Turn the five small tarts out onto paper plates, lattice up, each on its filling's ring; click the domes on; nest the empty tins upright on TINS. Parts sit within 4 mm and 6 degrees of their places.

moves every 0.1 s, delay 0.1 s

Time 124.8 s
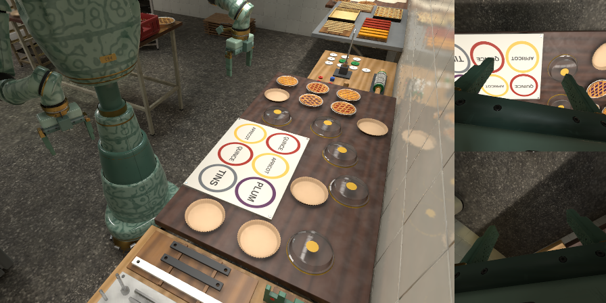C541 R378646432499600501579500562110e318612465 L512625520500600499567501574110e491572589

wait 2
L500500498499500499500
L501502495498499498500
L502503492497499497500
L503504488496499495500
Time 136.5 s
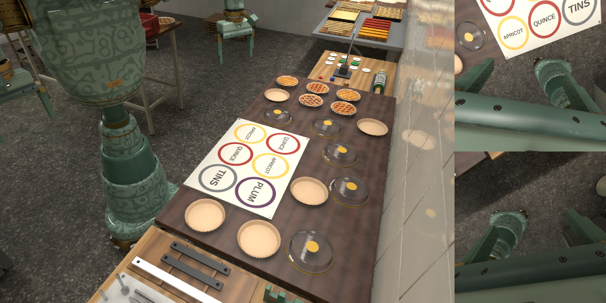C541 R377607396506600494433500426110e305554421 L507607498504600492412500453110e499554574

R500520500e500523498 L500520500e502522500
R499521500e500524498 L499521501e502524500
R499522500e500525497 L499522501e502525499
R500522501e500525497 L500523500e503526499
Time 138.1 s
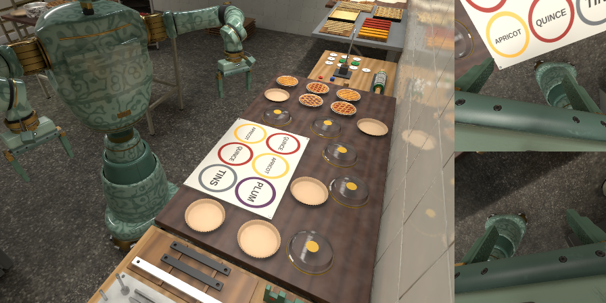C541 R377640396506600494433500426110e304591417 L507640497504600492412500453110e504591574

R500521500e500525496 L500521500e504524499
R499522500e500526496 L500522501e504526499
R499522500e500526496 L500522501e504527499
R500521500e500526496 L499521500e504526499
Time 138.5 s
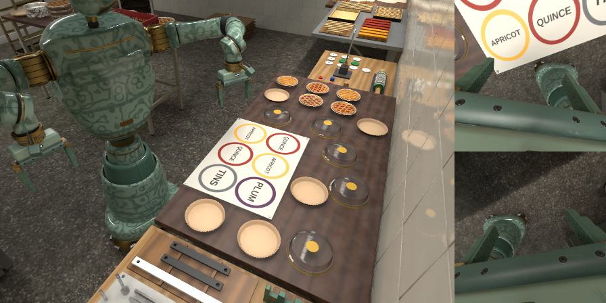C541 R377650396506600495433500426110e303602415 L507649497504600492412500453110e505602574

R500520501e500525496 L499520500e504524499
R499520501e500525496 L500520501e504524499
R499517501e500525496 L500518501e504525499
R500514501e501522496 L500514500e504523499
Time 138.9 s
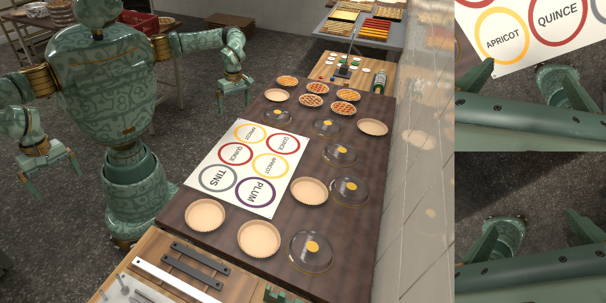C541 R377658396507600494433500426110e303613414 L507658497504600492412500453110e507613574

R499510501e501517497 L499510501e503518499
R499506500e500512498 L499506501e502512499
R499503501e500506499 Le501506500
Re501504499 L499501501
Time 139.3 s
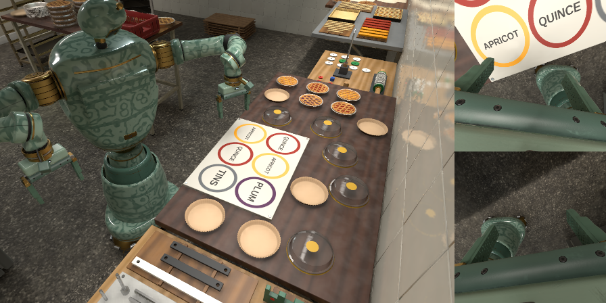C541 R377661396507600494433500426110e303618413 L507661498504600492412500453110e508619574

hold
hold
hold
L502502506501500499460
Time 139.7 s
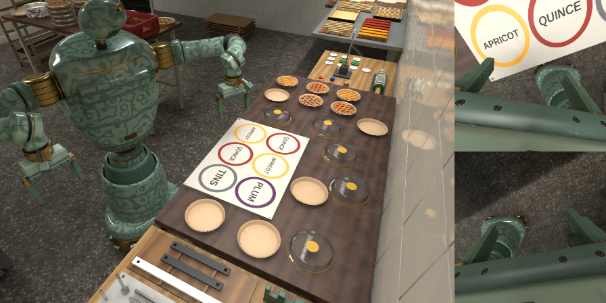C541 R377661397506600495433500426110e303619413 L507661498504600492412500453110e508619574

L506504513501501498460
L511507523502502496460
L516510532503502495460
L520513540504502494460
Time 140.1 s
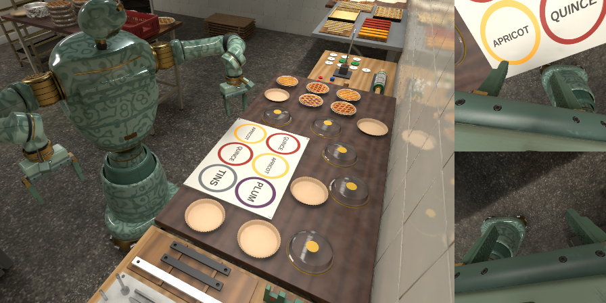C541 R377661397507600495433500426110e303619413 L512664507509599495411506455039e506621582

L522515546505502493475
L523515548505502492500
L524515549505503492500
L524515549506503493500
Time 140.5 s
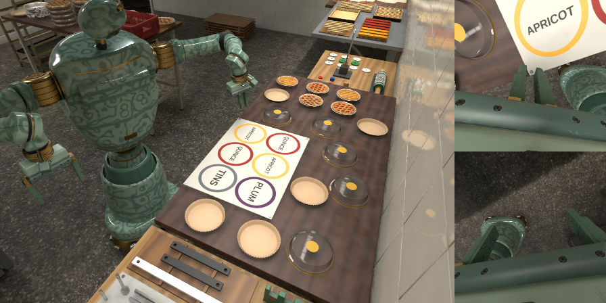C541 R377661397507600495433500426110e303619413 L523671527520598501411519459014e499624598

L523515549506502493500
L523514548505502492500
L523514548505502492500
L524514548505503492500
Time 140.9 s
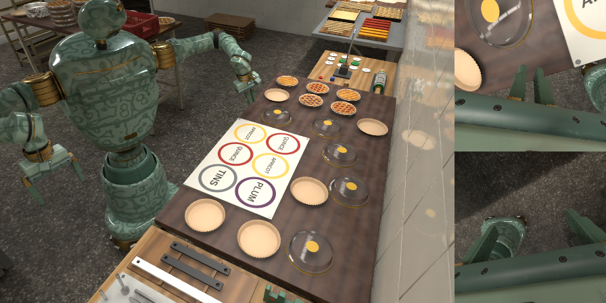C541 R377661397507600495433500426110e303619413 L533677548531595507412531464014e489626611

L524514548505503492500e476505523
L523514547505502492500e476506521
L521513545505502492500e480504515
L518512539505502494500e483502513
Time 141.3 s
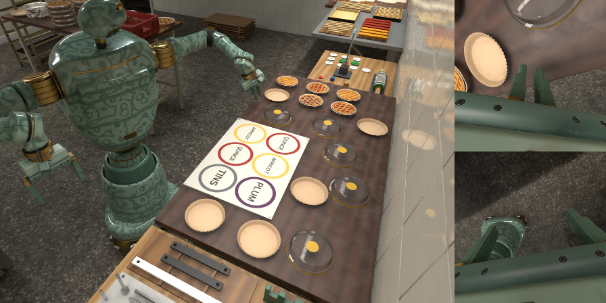C541 R377661397506600495433500426110e303619413 L544683568542590512415544470014e479628620

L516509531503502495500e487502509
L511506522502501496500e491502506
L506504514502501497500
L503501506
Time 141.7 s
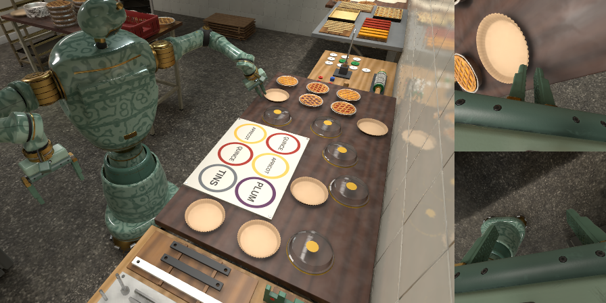C541 R377661397506600495433500426110e303619413 L549687578548587515417550474014e475629623

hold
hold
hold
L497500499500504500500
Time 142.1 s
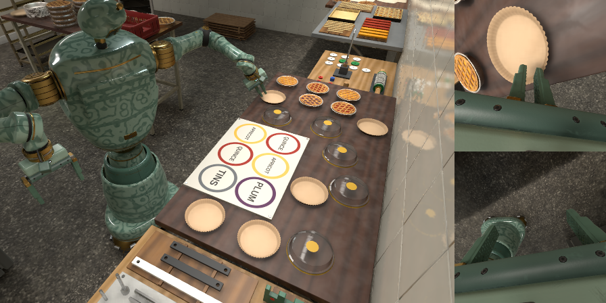C541 R377661397506600495433500426110e303618413 L549687578548586515417550474014e474629623

L494499499500508500500
L491499500500511500500
L489499499500513500500
L490499499499512501500
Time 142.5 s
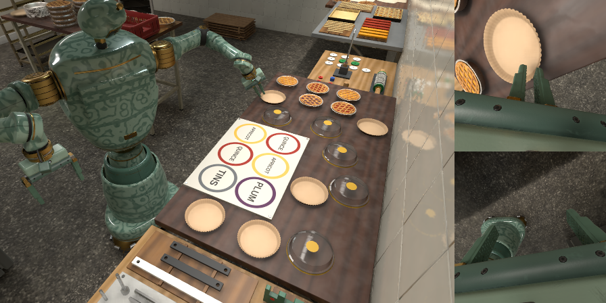C541 R377661397506600495433500426110e303618413 L546687578550586507414550488014e469629626

L492499499499510501500
L495500500500506500500
hold
hold
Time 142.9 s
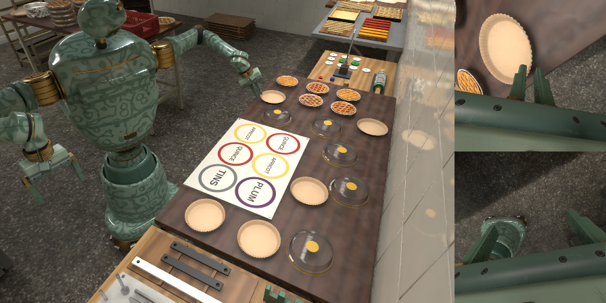C541 R377661397506600495433500426110e303618413 L544686578550587502414550496014e466628628

hold
L501503500e500504500
L503506500
L505508500
L505509500
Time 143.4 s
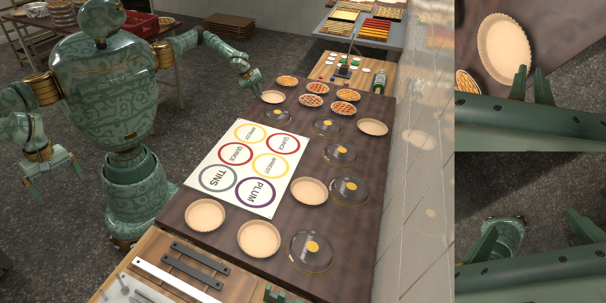C541 R377661397506600495433500426110e303619413 L545688578550587502413550496014e467630628

L503508500
L502505500
L501502501
hold
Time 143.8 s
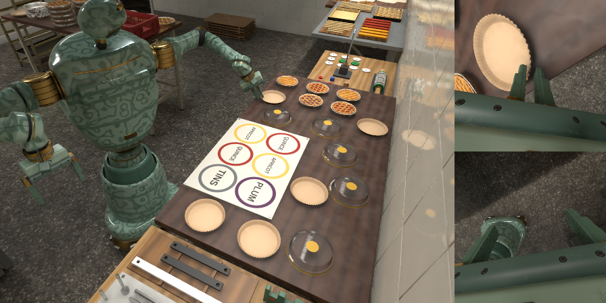C541 R377661397506600495433500426110e303619413 L546691578550587502413550496014e468630627

hold
L500500500500500500497
hold
hold
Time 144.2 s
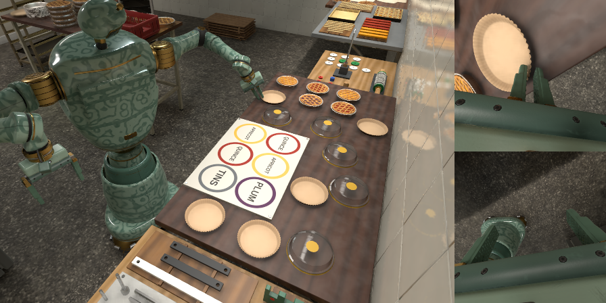C541 R377661397506600495433500426110e303619413 L546692578550587502413550496011e468630627

L500499500500500500497
hold
L500499500500500500497
hold
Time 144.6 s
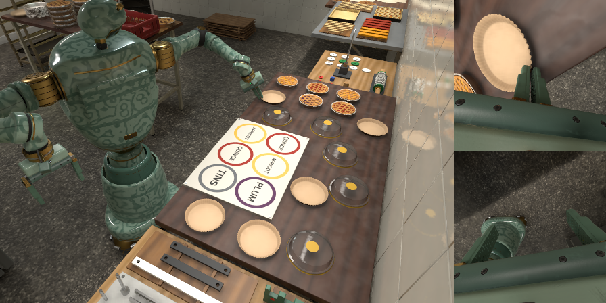C541 R377661397506600495433500426110e303619413 L546691578550587502413550496001e468630627

L499500501
hold
hold
hold
L500497500
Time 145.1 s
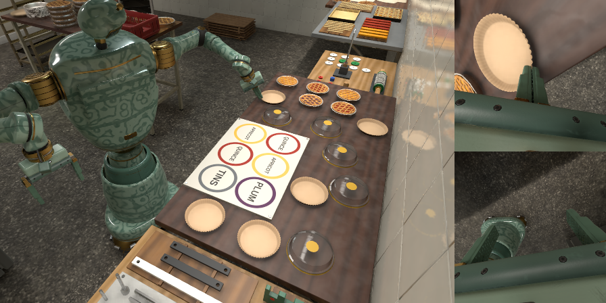C541 R377661397506600495433500426110e303619413 L546691578550587502414550496000e468630627

L500493499500501500500
L499486496500503500500
L497480493500505500500e498498501
L495477486500509500500e498499501
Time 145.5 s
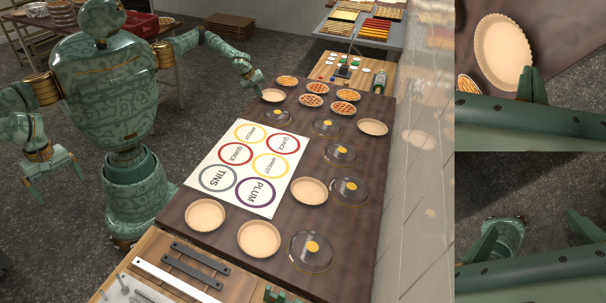C541 R377661397506600495433500426110e303619413 L546686576550587500413550499000e467629627

L492478478500513500500e500499500
L489482468500519500500
L487487461500524500500
L485492456500527501500
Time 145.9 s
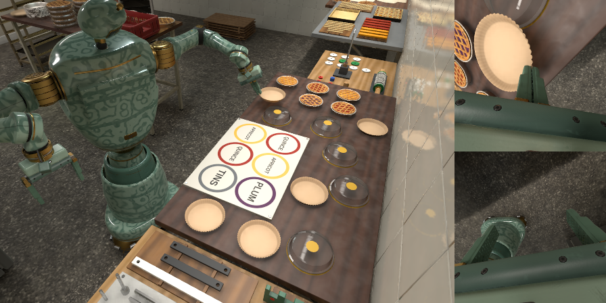C541 R377661397506600495433500426110e303619413 L541678563548587487417550523000e468628627

L483496453500528501500e513501493
L482499453500529500500e514503492
L482500453499529500500e516501490
L482501453499529500500e519498488
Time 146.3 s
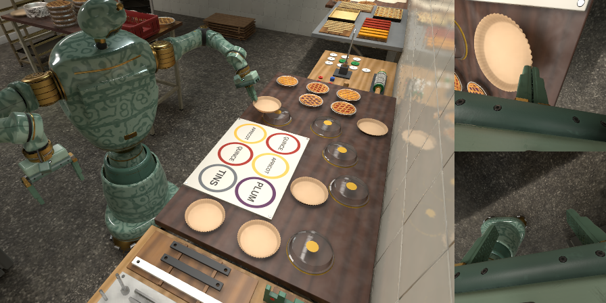C541 R377661397506600495433500426110e303619413 L533677543538587468434550556000e475628623

L481503454499529500500e520499486
L482506457499527501500
L484510462500525501500
L487512470500520500500
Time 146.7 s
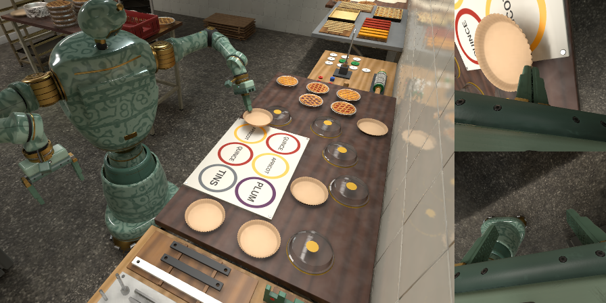C541 R377661397506600495433500426110e303619413 L525680524522587456461550578000e484627616

L490513479499514500500
L494510487499508500500
L497508494500504500500
L499504498500502500500
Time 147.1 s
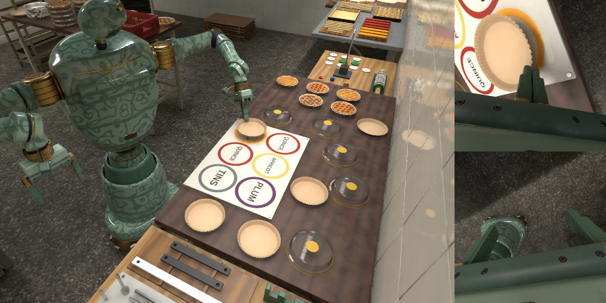C541 R377661397506600495433500426110e303619413 L522685518515587453473550582000e489627612

hold
hold
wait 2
L499503500
L498507500
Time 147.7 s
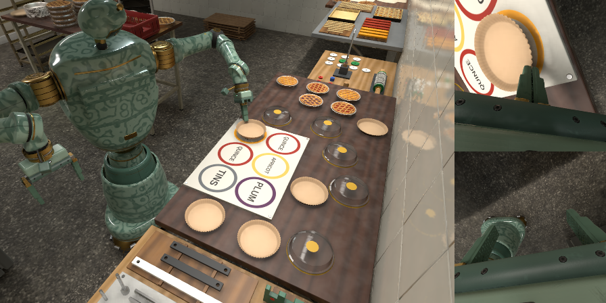C541 R377661397506600495433500426110e303619413 L522685518515587452474550582000e489627611

L498508500
L499506500
hold
L500500500500500500513
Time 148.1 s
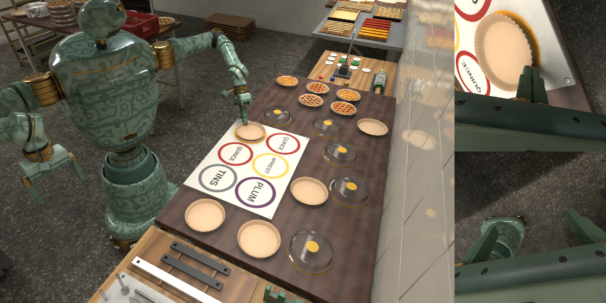C541 R377661397506600495433500426110e303619413 L521688517515587452474550582000e489627611

hold
L500500500
hold
hold
hold
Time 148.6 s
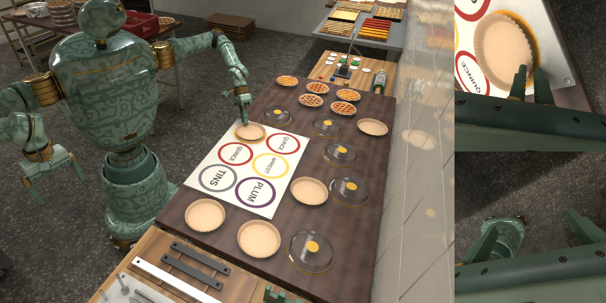C541 R377661397506600495433500426110e303619413 L521688517515587452474550582014e489627611

R506501500498497500460 L499497502
R513503501497493500460 L499493503
R523506502495487500460 L499487504
R533509502493481500460 L498481505
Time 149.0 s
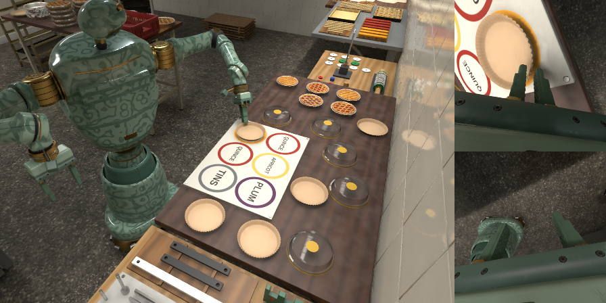C541 R383663397507599491442497419053e308619411 L521685518515587452473550582014e488627612

R542512503491475500461 L498472506
R548514504490472499500 L498466505e495501505
R551514504489470499500 L499466503e498502502
R553514504489470499500 L500470501e500501500
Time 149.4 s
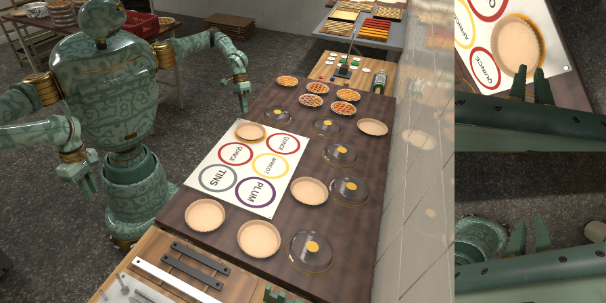C541 R402669398513597481478484404014e323619406 L520672520515587452474550583014e486627614

R553514505489470499500 L500478500
R553514504489470499500 L499486500
R553514504489470499500 L499493500
R553514505489470499500
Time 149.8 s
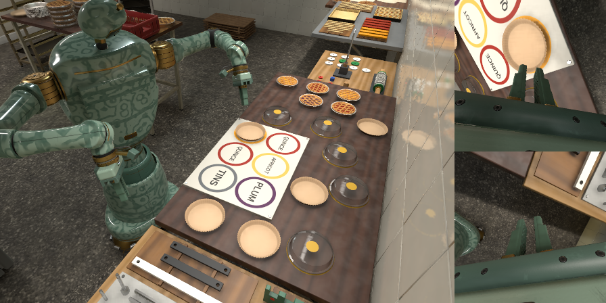C541 R426675399523594474522469407014e341622405 L520665520515587452474550583014e486626614

R552514506489470499500 L500500500
R552514505489470499500
R551513505490471499500
R548513505490472499500
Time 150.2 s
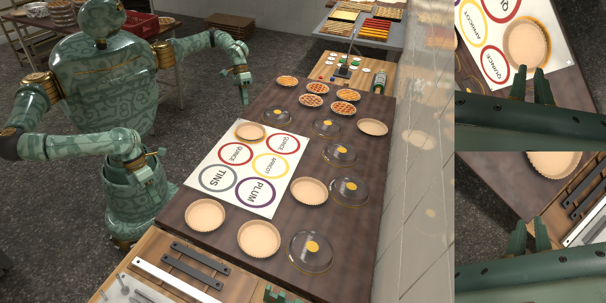C541 R448682401535590473559457431014e357626408 L520665520515587453474550583014e486626614

R542511505491476498500
R534509504493480498500
R524505503495486499500
R515503502496491499500
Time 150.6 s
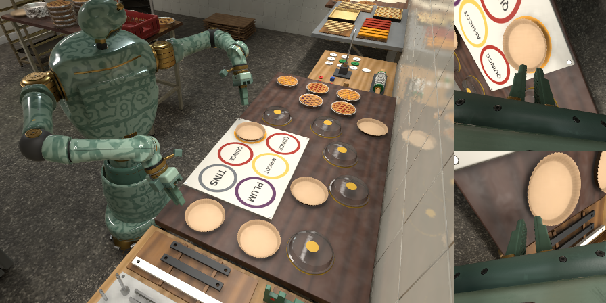C541 R463686402543587476575451456014e368629412 L520665520515587453474550583014e486626614

hold
R501500500
hold
hold
R500503500
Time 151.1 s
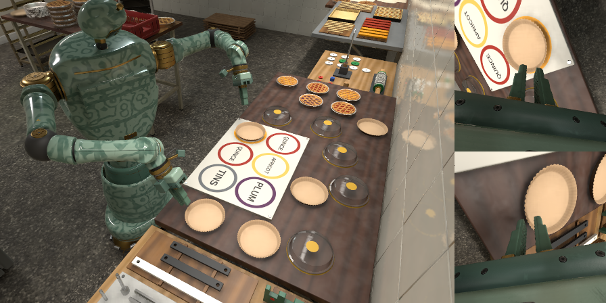C541 R465687402544586476577450460014e369630412 L520665520515587452474550583014e486626614

R501508500501500500500
R503511500
R504512500
R503510500
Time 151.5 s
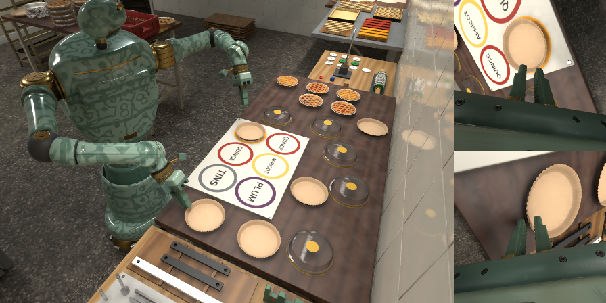C541 R466691402544587477577450460014e370632413 L520665520515587452474550583014e486626614

R502506499
R501502499
hold
hold
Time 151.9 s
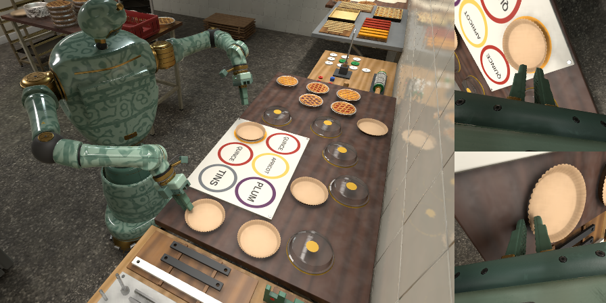C541 R467693402544587477577450460014e371634414 L520665520515587452474550583014e486626614

R500499501500500500497
hold
R499499500500500500497
hold
R500500500500500500497
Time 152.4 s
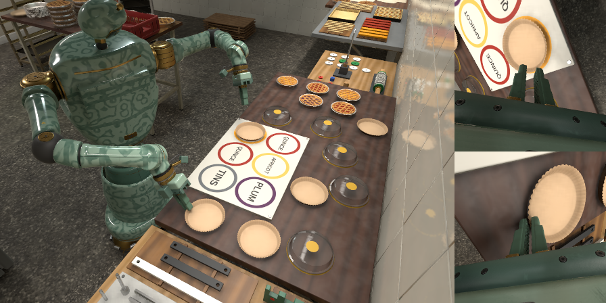C541 R467693402544587477577450460006e371633414 L520665520515587452474550583014e486626614

hold
hold
hold
R500497501
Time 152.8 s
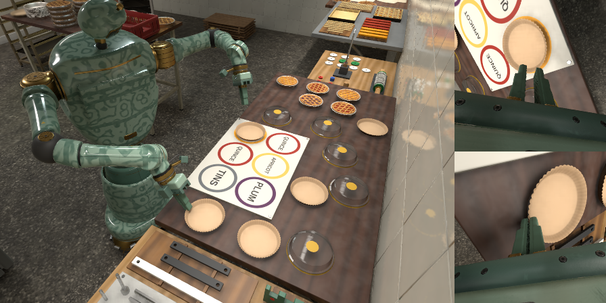C541 R467693402544587477577450460002e371633414 L520665520515587452474550583014e486626614

R500493503501499500500
R503488508500496500500
R506484515500494500500
R511483527500491500500
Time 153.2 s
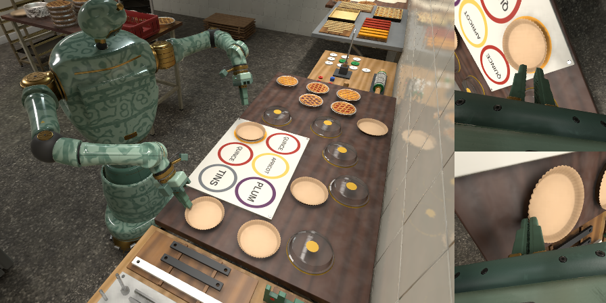C541 R468689404545587479578450463002e372631414 L520665520515587452474550583014e486626614

R515483536500488500500
R517485542500485500500
R519489547500483500500
R520493550500482500500
